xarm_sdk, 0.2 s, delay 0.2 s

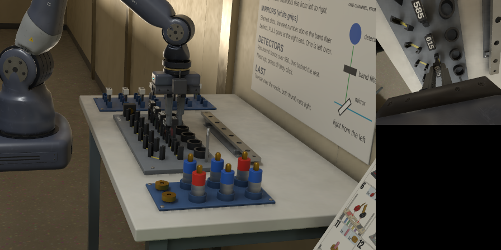R 410 -173 88, 0 0 -100, 100 0 0, 15. Base. Camera 37 -1519 505, 28 91 -29, 96 -27 6
arm.set_servo_cartesian([409.6, -173.1, 87.8, 179.7, 0.3, 90.0])
arm.set_gripper_position(115)
base.move(0.0, 0.0, 0.0)

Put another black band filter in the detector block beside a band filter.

arm.set_servo_cartesian([409.2, -172.1, 63.5, 179.7, 0.3, 89.9])
arm.set_gripper_position(0)
